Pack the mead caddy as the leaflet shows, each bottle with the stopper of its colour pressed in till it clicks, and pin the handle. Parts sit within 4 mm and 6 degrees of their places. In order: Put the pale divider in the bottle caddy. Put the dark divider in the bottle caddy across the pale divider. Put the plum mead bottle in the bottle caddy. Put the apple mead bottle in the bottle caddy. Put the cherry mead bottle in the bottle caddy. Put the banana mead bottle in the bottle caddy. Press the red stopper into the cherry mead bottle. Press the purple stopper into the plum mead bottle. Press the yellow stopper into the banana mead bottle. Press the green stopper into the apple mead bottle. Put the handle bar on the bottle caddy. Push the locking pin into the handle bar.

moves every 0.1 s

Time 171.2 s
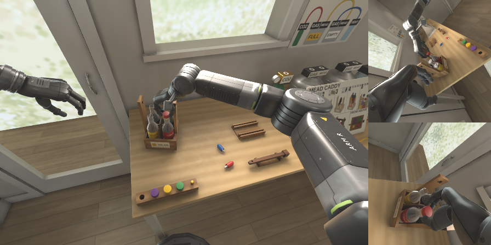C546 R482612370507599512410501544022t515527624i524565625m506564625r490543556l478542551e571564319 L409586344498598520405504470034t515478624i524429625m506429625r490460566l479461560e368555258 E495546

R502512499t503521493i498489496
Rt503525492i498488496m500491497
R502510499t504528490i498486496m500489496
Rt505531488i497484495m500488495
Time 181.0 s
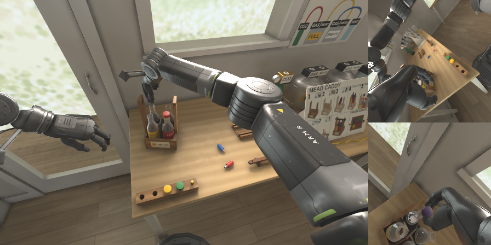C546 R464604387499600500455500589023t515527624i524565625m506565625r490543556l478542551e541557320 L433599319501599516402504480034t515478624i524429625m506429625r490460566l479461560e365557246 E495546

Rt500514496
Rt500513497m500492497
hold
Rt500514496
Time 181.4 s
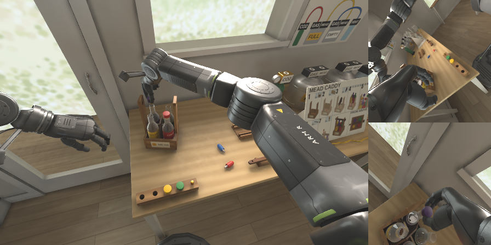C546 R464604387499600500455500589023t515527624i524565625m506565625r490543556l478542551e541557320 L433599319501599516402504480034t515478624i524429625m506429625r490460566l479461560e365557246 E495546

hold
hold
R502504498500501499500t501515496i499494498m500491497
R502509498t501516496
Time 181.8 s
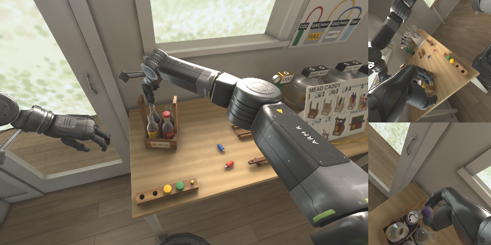C546 R464605387500600500456500590023t515527624i524565625m506565626r490543556l478542551e540557320 L433599319501599516402504480034t515478624i524429625m506429625r490460566l479461560e365557246 E495546

R501511498m500491496
R501509498i499493498
R501505498
R502501499
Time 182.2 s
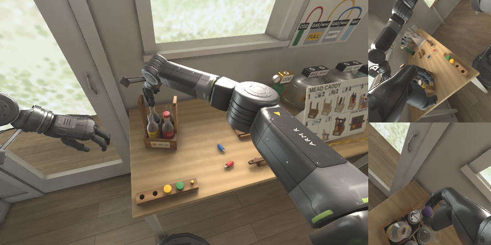C546 R464609387500600500456500590023t515527624i524565625m506565625r490543556l478542551e540560320 L433599319501599516402504480034t515478624i524429625m506429625r490460566l479461560e365557246 E495546

hold
hold
hold
R501504499
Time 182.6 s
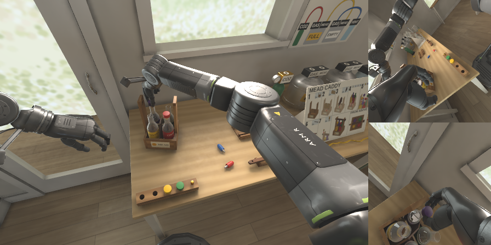C546 R464609387500600500456500590023t515527624i524565625m506565625r490543556l478542551e540560320 L433599319501599516402504480034t515478624i524429625m506429625r490460566l479461560e365557246 E495546

R501510499
R501514498
R501513498
R502512498t502520494i498492498m499490496
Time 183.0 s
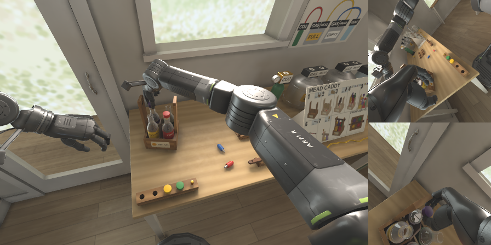C546 R464612388500600501456499590022t515527624i524564625m506565625r490543556l478542551e540562320 L433599319501599516402504480034t515478624i524429625m506429625r490460566l479461560e365558247 E495546

Rt503524492i498490497m499487495
Rt503529489i498487495m499485494
Rt503529489i498486495
Rt504530489
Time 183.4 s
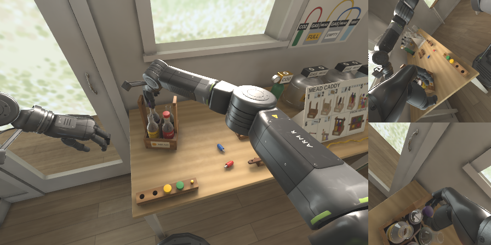C546 R464612388500600501456499590021t515528624i524564624m505565624r490543556l478542551e540562320 L433599319501599516402504480034t515478624i524429625m506429625r490460566l479461560e365558247 E495546

R502508499
R502505499
R502502499t503528489i498487496
R502499499t503527490m501486495
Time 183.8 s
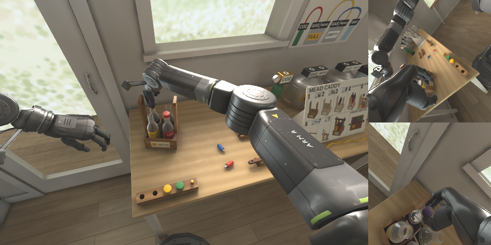C546 R464612388500600500456500590021t515528624i524564625m505565625r490543556l478542551e540562320 L433599319501599516402504480034t515478624i524429625m506429625r490460566l479461560e365558246 E495546

R502497499t503526491i498488497
R502494499t503525492m500487495
R502493498t502521493i498490497m499488495
Rt501515496i498493498m499491497
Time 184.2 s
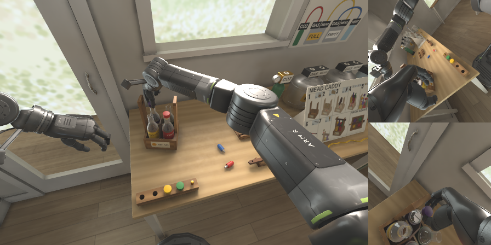C546 R465611387501600500456500590022t515528624i524565625m506565625r490543556l478542551e540561319 L433599319501599516402504480034t515478624i524429625m506429625r490460566l479461560e365557246 E495546

R502495498
Rt501516495
R503497499
R503498499
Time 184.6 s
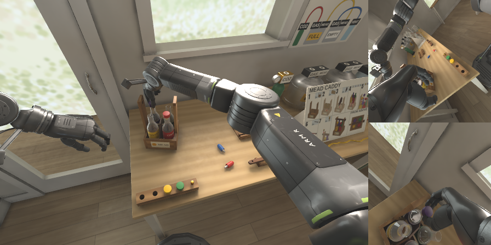C546 R465611387500600500456500590023t515527624i524565625m506565626r490543556l478542551e541561320 L433599319501599516402504480034t515478624i524429625m506429625r490460566l479461560e365557246 E495546

R503498499t502519494i499491497m500490495
Rt502521493i499490497m500489495
R502499498
R502502498t502522493i498490497m500489496e499498500
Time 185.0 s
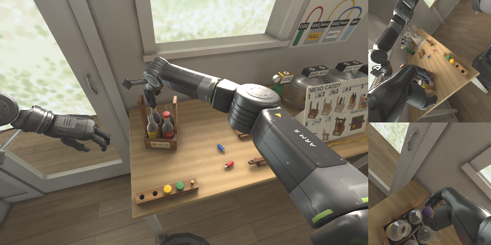C546 R465611387500600500456500590022t515528624i524564625m506565625r490543556l478542551e542561320 L433599319501599516402504480034t515478624i524429625m506429625r490460566l479461560e365557246 E495546

R502503499t501511497i499495499m500494498
R501500499t500499500i499500500m499500500
Ri500501500m500501500
Rt500499500i500502500m500502500
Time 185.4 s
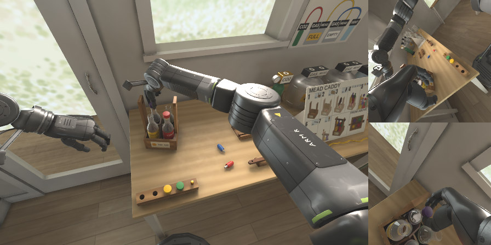C546 R465612387500600500456500590026t515525624i524566625m505566625r490543556l478542551e542561320 L433599319501599516402504480034t515478624i524429625m506429625r490460566l479461560e365558246 E495546

Rt500499500i500502500m500502500
Rt500498500i500503500m500503500
Rt500495500i500505500m500505500r500500503l501498502
Rr500499504l501497503
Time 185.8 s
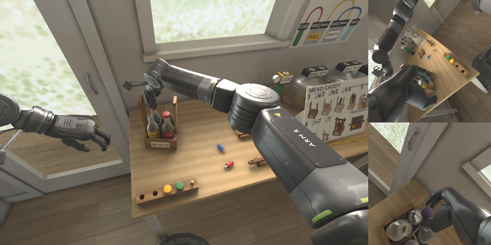C546 R465612387500600500456500590032t515522624i524569625m505569625r490543557l478541551e541561320 L433599319501599516402504480034t515478624i524429625m506429625r490460566l479461560e365558246 E495546

Rt500496500m501503500r500497504l500499504
Rt499500500r500498505l500499503
Rt500501500r500499505
Rr500500504l500500502
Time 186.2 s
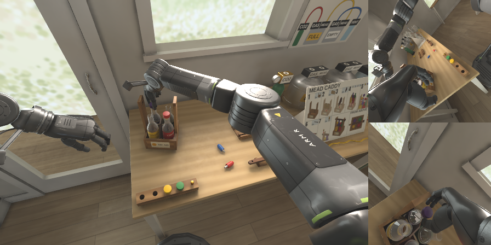C546 R465612387500600500456500590037t515520624i524572625m506572625r490540564l478539556e542561320 L433599319501599516402504480034t515478624i524429625m506429625r490460566l479461560e365558246 E495546

Rt500501500
Rr500500502l501500502
Rl501500502
hold
Rl500500502
Rl500500501
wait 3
R502497499 L504501498500501501500t500503500i500497500m500497500
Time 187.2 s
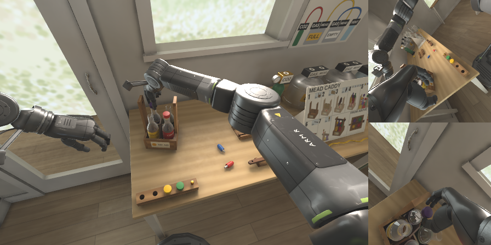C546 R465612387500600500456500590036t515521624i524572625m506572625r490540566l479539560e542561320 L433599319501599516402504480034t515478624i524429625m506429625r490460566l479461560e365558246 E495546

R502486499 L519512495501507501500t500505500i500495500m500495500
R505472499 L536524492501514501500
R519463501500501501500 L546530490501519501500e510512532
R535461503499502503500 L546531491501519501500e513512535
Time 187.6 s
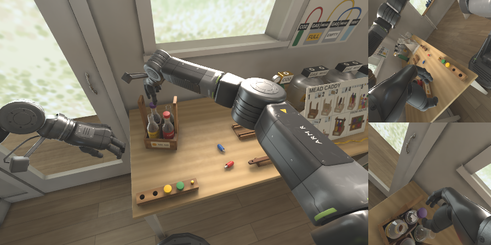C546 R468603387500600500456500590036t515521624i524572625m506572625r490540566l479539560e545557321 L444608317503599516400503497044t515482624i524424625m506424625r490460566l479461560e368561254 E495546

R545461504498502503500 L546530490501518501500
R547461503498501503500 L546531490501518501500
R546461503499501503500 L545531489501519501500
R546461503499502503500e536482497 L545531489501519501500
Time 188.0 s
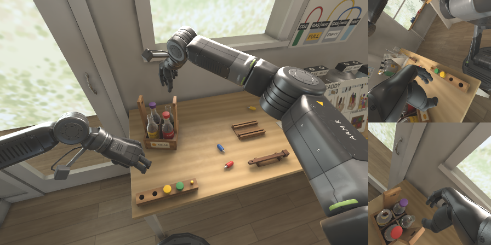C546 R486588389495600499458499591036t515521624i524572625m506572625r490540566l479539560e562551321 L462621313505599516403501523044t515483624i524424625m506424625r490460566l479461560e375568269 E495546

R547463502499502502500 L545530490501518501500
R550467500499502503500 L544531491501517501500
R554477497498502503500 L539533491500515501500
R557484494498502503500 L532532492500513500500
